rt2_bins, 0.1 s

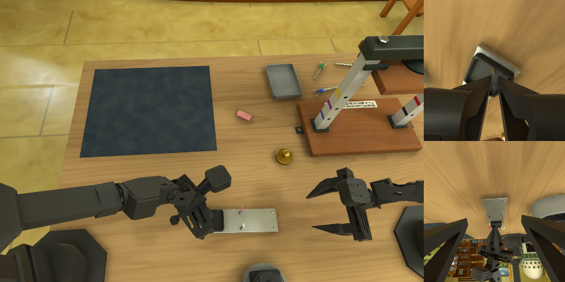R 149 -130 854, 4 69 -72, -100 5 0, 66. L 169 117 793, -6 -42 -91, 90 37 -23, 8. Camera 19 139 1472, 47 -6 -88, -7 -100 3

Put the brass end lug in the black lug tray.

0 128 128 128 128 128 128 0 128 128 128 128 128 128 185
